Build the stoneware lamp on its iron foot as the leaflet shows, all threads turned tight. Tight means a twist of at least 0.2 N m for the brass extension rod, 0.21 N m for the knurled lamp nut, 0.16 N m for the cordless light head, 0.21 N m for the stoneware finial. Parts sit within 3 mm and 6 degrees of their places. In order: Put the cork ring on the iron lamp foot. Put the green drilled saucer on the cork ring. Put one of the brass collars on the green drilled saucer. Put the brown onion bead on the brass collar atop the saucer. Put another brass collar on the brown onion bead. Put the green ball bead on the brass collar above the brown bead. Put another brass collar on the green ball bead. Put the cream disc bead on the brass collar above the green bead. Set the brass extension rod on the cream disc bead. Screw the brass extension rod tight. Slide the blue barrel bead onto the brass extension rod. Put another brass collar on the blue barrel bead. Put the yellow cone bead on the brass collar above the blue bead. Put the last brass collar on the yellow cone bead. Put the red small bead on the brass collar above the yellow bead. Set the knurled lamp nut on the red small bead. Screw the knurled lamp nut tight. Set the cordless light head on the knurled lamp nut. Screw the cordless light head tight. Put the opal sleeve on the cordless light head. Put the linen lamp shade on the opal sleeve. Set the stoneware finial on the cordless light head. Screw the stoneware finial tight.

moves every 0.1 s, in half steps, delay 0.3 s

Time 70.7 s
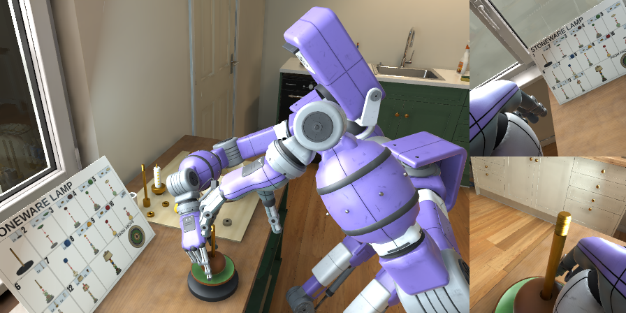C527 R493664421540591498492501400070t515489623i515604624m506543574r490541564e503629513 L509593366500600500600500491096t515512623i521394624m504394625r487393622e578597335

R488474500t500505501i500495500e490480497
R472446505t500511501i500490500
R453438519502506501500t500514501i500491499
R446450536503514499500t500511500
R458466559502524501500t500507497i500494490
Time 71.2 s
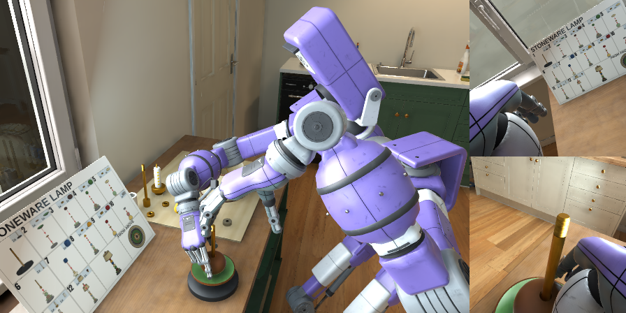C527 R492662421541591498493501400068t515489623i515599626m506543574r490541566e502627513 L509593366500600500600500491096t515512623i521394624m504394625r487393622e578597335

R478484577503532502500t500508492i501489483
R487492584505536503500t501511483i501489485
R488494583506536501500t500509485i501491492
R488492583504536500500t500509490i500497498e536476587
R487492584503536502500t500503497i500497499e540470584
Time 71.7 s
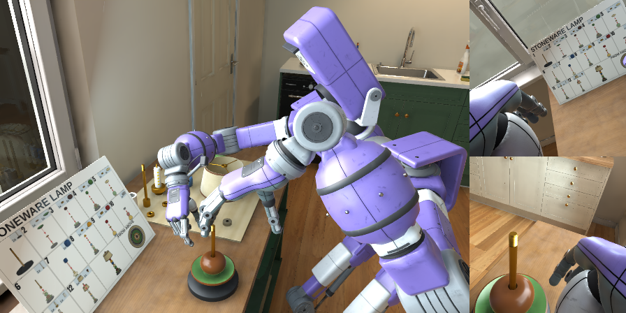C527 R481651433539592492475503403041t515507622i515582616m506543574r490541566e502621524 L509593366500600500600500491096t515512623i521394624m504394625r487393622e579597335

R487492584505536503500t500504499
R487492584506536501500t500501499i500497499
R488492583504534500500t501504499i501495499m500500498r500500498
R487492584503536502500t500499500i500499500m500501500r500499500
R489494585505536503500t500502500i500498500m500500499r500500499
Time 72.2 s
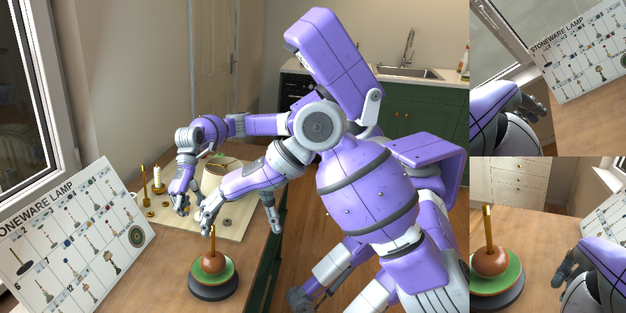C527 R477649456532593484443506418025t516519607i516573608m506543574r490541566e512614547 L509593366500600500600500491096t515512623i521394624m504394625r487393622e578597335

R488494583506536501500t500500501i499503501m500500501r500500501
R487492584504536500500
R488492583503534502500t500499500
R488492583505536503500i500501500
R488492583506536501500
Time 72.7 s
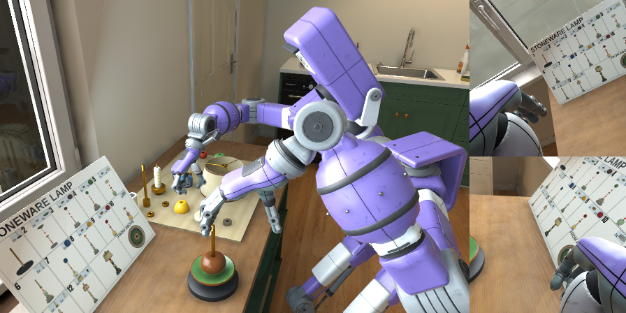C527 R473647479524595478419508443021t516521606i517571607m506544573r490540565e527605563 L509593366500600500600500491096t515512623i521394624m504394625r487393622e578597335

R489492585506536501500
R488492583505536503500
R488494583503536502500
R489494581503536502500
R488492583505536503500e535474508
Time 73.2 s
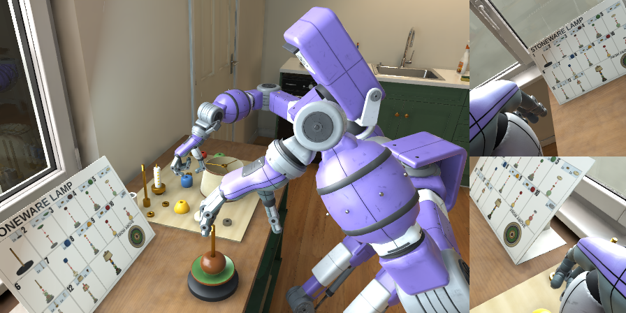C527 R469645502514596476404508474023t516521606i517573608m506544574r490540566e541594572 L509593366500600500600500491096t515512623i521394624m504394625r487393622e578597335

R488492583506536501500e530484508
R487492584506536501500
R488492583505536503500
R489494581505536503500
R489492581506536501500
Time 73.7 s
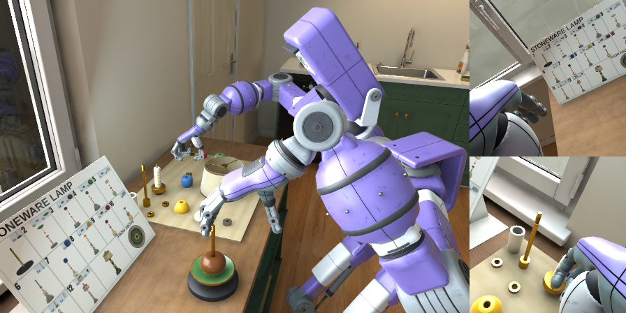C527 R466643525504597476401506508023t516521606i517573608m506544574r490540566e551586575 L509593366500600500600500491096t515512623i521394624m504394625r487393622e578597335

R488494583506536501500
R488500580505536503500
R488520578505534503500
R491542570504532500500
R492564551504524500500
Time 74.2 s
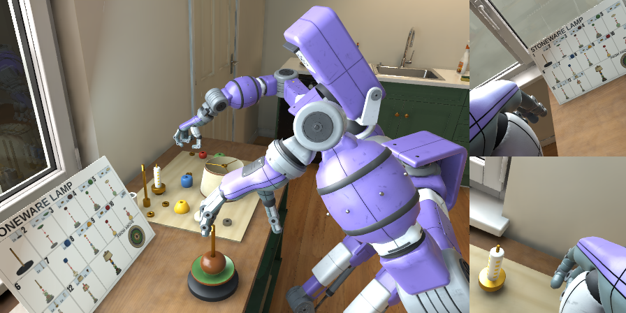C527 R462641548495598481409503542023t516521606i517573608m506544574r490540566e556582576 L509593366500600500600500491096t515512623i521394624m504394625r487393622e579596335

R494580531503514502500
R497588514
R500584504
R500576500
R501560498500502500500
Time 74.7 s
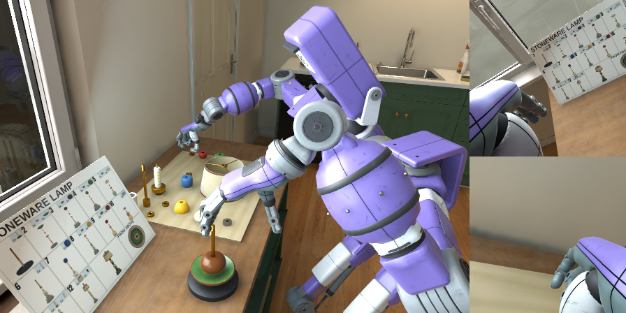C527 R459654564489598486422501563023t516521606i517573608m506544574r490540566e553584575 L509593366500600500600500491096t515512623i521394624m504394625r487393622e579596335

R500534500
hold
hold
hold
R503518499
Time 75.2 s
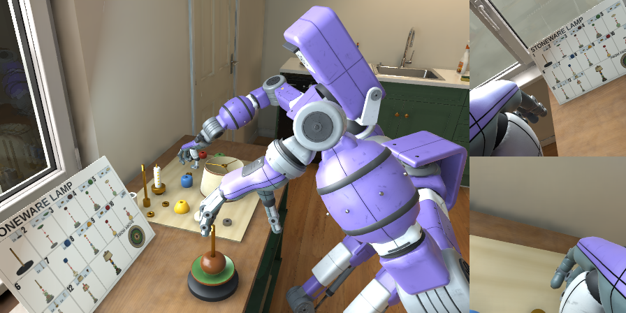C527 R459671565489598486423500564023t516521606i517573608m506544574r490540566e548589574 L509593366500600500600500491096t515512623i521394624m504394625r487393622e579596335

R505538498
R504542500
R502536501502500501500
R501528498
R501520498
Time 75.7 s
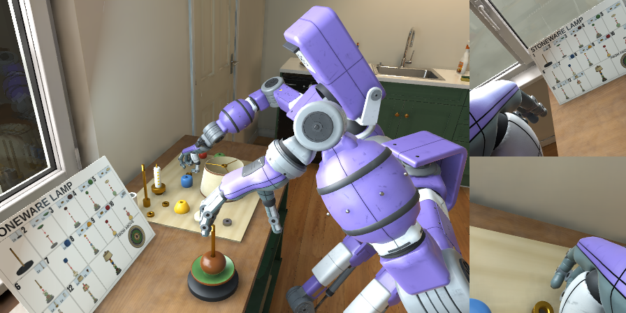C527 R460677565489598486423500564023t516521606i517573608m506544574r490540566e547591574 L509593366500600500600500491096t515512623i521394624m504394625r487393622e579596335

hold
hold
hold
Rt501505500i501495500
hold
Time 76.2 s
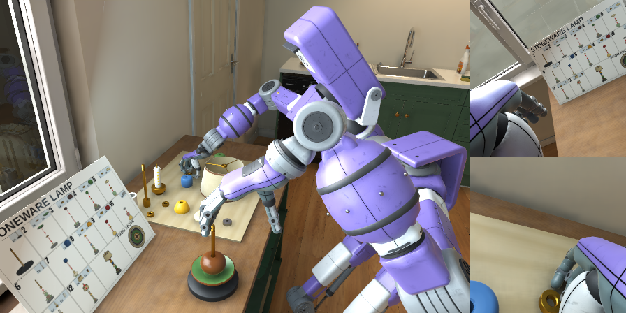C527 R460682565489599487423500564023t516521606i517573608m506544574r490540566e545593574 L509593366500600500600500491096t515512623i521394624m504394625r487393622e579596335

Ri501495500
Rt500502500i500495500
Ri500495500
Rt500502500i500495500
Rt500503500i500499500
Rt500500499i500499499
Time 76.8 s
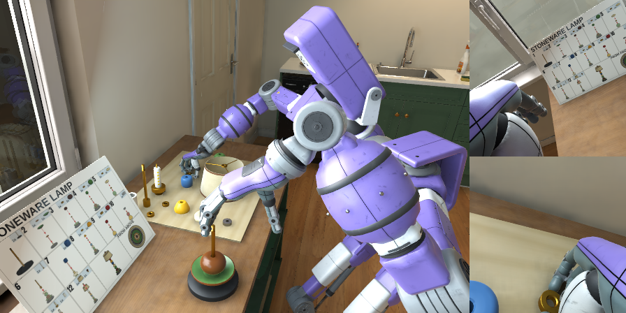C527 R460682565489599487423500564014t517526606i517566608m506544574r490540566e545593574 L509593366500600500600500491096t515512623i521394624m504394625r487393622e579596335

Rt500502499i501496498m500500497r500500497
hold
Rt501504499m500500497r500500497
Ri500495499m500500497r500500497
Rt500503499m500500497
Ri501495498m500500497r500500497
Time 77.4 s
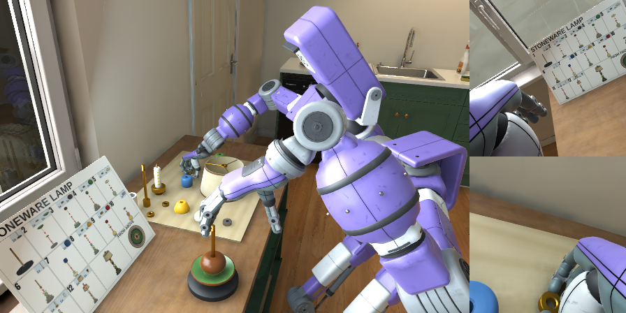C527 R460682565489599487423500564012t517527606i518564608m506544572r490540564e545593574 L509593366500600500600500491096t515512623i521394624m504394625r487393622e579596335

hold
R500484500m500500497r500501498
R500454500
R501426494500498500500
R503408483500492500500m500501499r500501499e536468509
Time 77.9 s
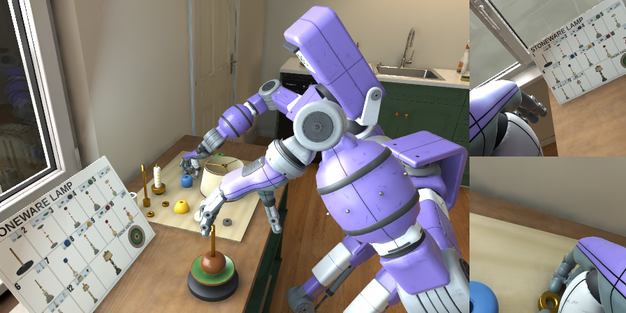C527 R460682565489599487423500564011t518528607i518564608m506544567r490540560e545593574 L509593366500600500600500491096t515512623i521394624m504394625r487393622e579596335

R505406466500486500500
R510416446498478499500
R512434429498470499500
R513456418500466500500
R515474415500466500500
